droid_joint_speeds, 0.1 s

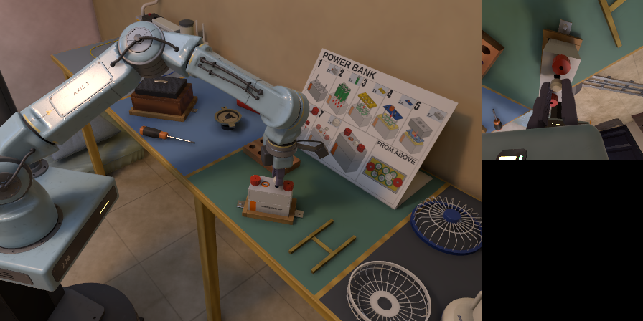R joints -49 59 -61 77 27 86 114, 637 195 116, 0 -1 -100, 44 -90 1, 17. Torso joints 500. Base. Camera 706 -486 725, -18 76 -63, 97 23 0

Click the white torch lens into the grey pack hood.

[0.04, -0.07, 0.01, -0.05, -0.05, 0.11, 0.01, 0.90, 0.000, 0.000, 0.000, 0.00]
